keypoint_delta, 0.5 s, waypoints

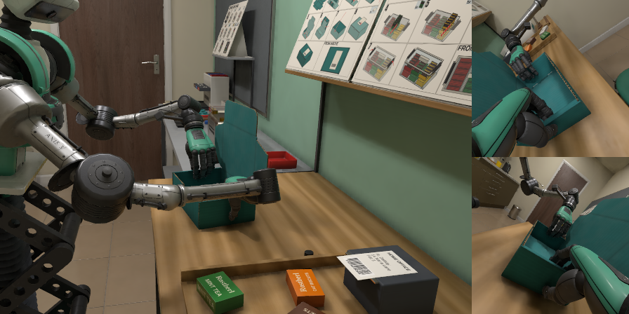R -5 420 953, -18 90 40, -28 -44 85, 33, tips 10 30 125, 23 77 127, 3 78 126, -15 72 125, -33 80 112. L -110 396 1163, 1 100 0, -40 1 92, 4, tips 13 -38 123, 18 -56 126, 3 -57 125, -14 -57 121, -27 -58 109. Base. Camera 459, 1 28 96, 100 -3 0

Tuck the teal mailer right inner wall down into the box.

R484500528525505446525533446t500500500i500500500m500500500r502512499l498504499 L499505501500500498497501506t503473487i502519492m501507496r502502499l500500500 B500500500
